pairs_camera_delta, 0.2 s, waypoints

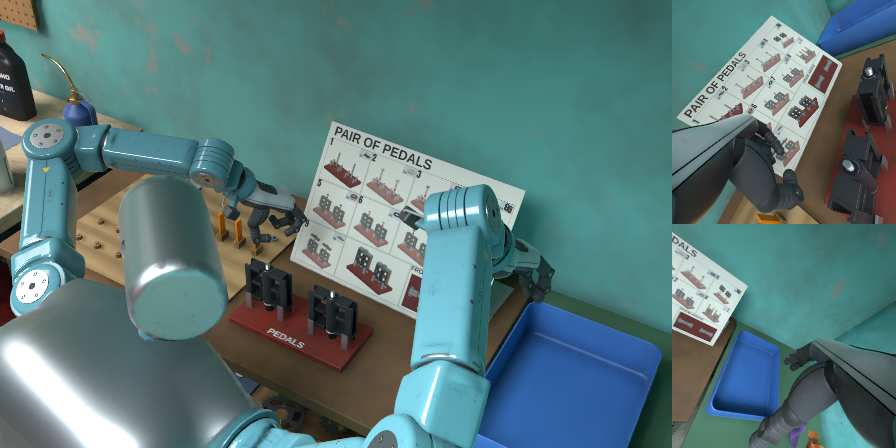R 213 107 1031, -1 80 61, 83 -33 45, 96, tips 15 -12 123, 21 106 124, 4 106 125. L -111 29 1517, 1 79 61, -90 27 -34, 15, tips 17 -26 107, 18 -68 108, 6 -43 74. Base. Camera 1067, 1 -80 -60

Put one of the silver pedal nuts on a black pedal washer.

R: position x=+0 y=+1 z=+0 rotation rx=+0.2 ry=-0.7 rz=-0.5 thumb thumb_x=+0 thumb_y=+0 thumb_z=+0 | L: position x=+0 y=-4 z=+22 rotation rx=+0.1 ry=-7.6 rz=-5.8 grip=+1 thumb thumb_x=+0 thumb_y=+0 thumb_z=+0 index index_x=+0 index_y=+0 index_z=+0 middle middle_x=+0 middle_y=+0 middle_z=-1 | base forward=+0 left=+0 turn_left=+0.0
